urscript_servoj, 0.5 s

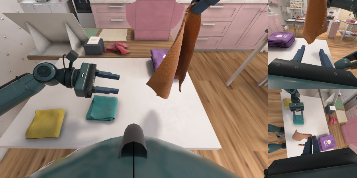R joints 96 47 -43 115 104 -98 -23, 393 -134 1221, 37 49 -79, 90 0 43, 5. L joints 38 56 -46 118 124 -45 -70, 393 64 988, 5 -97 -25, -99 0 -17, 49. Torso joints 361. Base. Head 0 49. Camera 107 0 1286, 66 0 -75, 0 -100 0
servoj([1.6782, 0.8202, -0.7590, 1.9985, 1.8185, -1.7020, -0.3941]) # right
rq_move(243) # right
servoj([0.6655, 0.9791, -0.8107, 2.0599, 2.1568, -0.7803, -1.2188]) # left
rq_move(142) # left
set_torso([0.361])
set_base([0.000, 0.000, 0.0000])
set_head([-0.0016, 0.8517])

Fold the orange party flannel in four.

rq_move(240) # right
set_base([0.000, 0.000, 0.0001])
